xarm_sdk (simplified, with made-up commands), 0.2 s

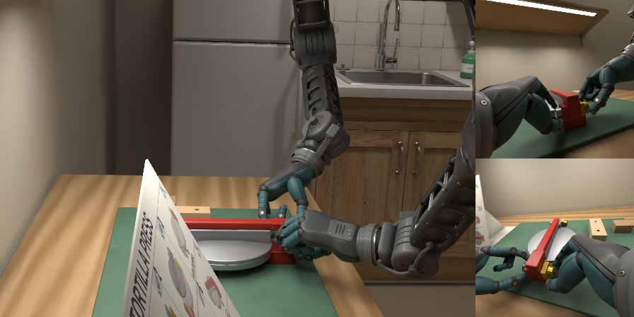R 182 29 49, 16 65 -74, 94 -32 -8, 19, tips 14 23 124, 15 71 126, 7 43 73, -10 40 66. L 205 104 48, 27 -73 -63, -75 25 -61, 16, tips 15 -25 124, 16 -68 125, 7 -44 72, -10 -40 66. Base. Camera 742 1114 496, -38 -89 -25, -92 38 4
right.set_servo_cartesian([181.7, 28.6, 48.9, -173.8, -41.6, 67.2])
right.set_gripper_position(165)
right.move_thumb(14.5, 23.2, 124.1)
right.move_index(15.0, 70.8, 125.8)
right.move_middle(6.6, 43.0, 73.3)
right.move_ring(-10.2, 40.3, 65.8)
left.set_servo_cartesian([205.4, 103.8, 47.7, -136.1, -28.7, -133.0])
left.set_gripper_position(138)
left.move_thumb(15.4, -25.4, 124.0)
left.move_index(15.5, -67.9, 125.3)
left.move_middle(6.7, -44.1, 71.9)
left.move_ring(-10.0, -40.4, 66.0)
base.move(0.0, 0.0, 0.0)

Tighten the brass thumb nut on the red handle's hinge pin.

right.set_servo_cartesian([181.5, 29.2, 49.1, -193.6, -41.0, 80.4])
right.set_gripper_position(164)
right.move_thumb(14.5, 23.3, 124.1)
right.move_index(15.0, 70.6, 125.8)
right.move_middle(6.6, 43.7, 72.9)
right.move_ring(-10.2, 40.3, 66.0)
left.set_servo_cartesian([206.7, 103.6, 48.0, -152.4, -34.0, -124.4])
left.set_gripper_position(135)
left.move_thumb(15.6, -25.5, 124.0)
left.move_index(15.5, -67.6, 125.3)
left.move_middle(6.6, -44.1, 73.1)
left.move_ring(-10.0, -40.9, 65.7)
base.move(-0.1, -0.1, 0.0)
